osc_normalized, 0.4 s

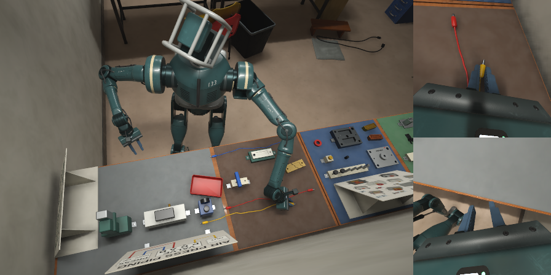R 320 -316 62, 39 32 -86, 64 -76 1, 32. L 553 526 16, 7 70 -71, 100 -10 0, 11. Base. Camera 811 23 1223, -46 3 -89, -4 100 5

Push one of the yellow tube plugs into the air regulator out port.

[0.000, 0.000, 0.000, 0.000, 0.000, 0.000, 0.42, 0.007, -0.022, 0.392, 0.025, -0.010, -0.085, 1.00, 0.000, 0.000, 0.000]
